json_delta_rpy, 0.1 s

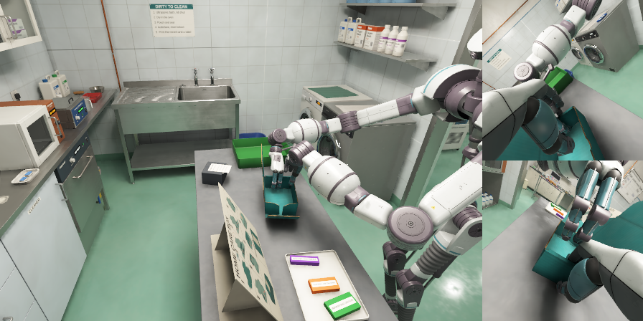R 738 -139 20, 3 12 -99, 5 99 12, 4, tips 23 49 151, 30 73 153, 7 75 154. L 680 -75 122, 15 -15 -98, -5 99 -15, 73, tips 21 -14 153, 30 -111 155, 5 -104 155. Base. Camera 823 1062 843, 7 -87 -50, -100 -9 1

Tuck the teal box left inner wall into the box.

{"right": {"grip": 0.00}, "left": {"position": {"x": 4.4, "y": 21.1, "z": 6.8}, "rotation": {"roll": -0.1, "pitch": 0.6, "yaw": 1.3}, "grip": 0.58, "thumb": {"thumb_x": -0.5, "thumb_y": -0.9, "thumb_z": 0.0}, "middle": {"middle_x": 0.0, "middle_y": 2.4, "middle_z": 0.0}}}
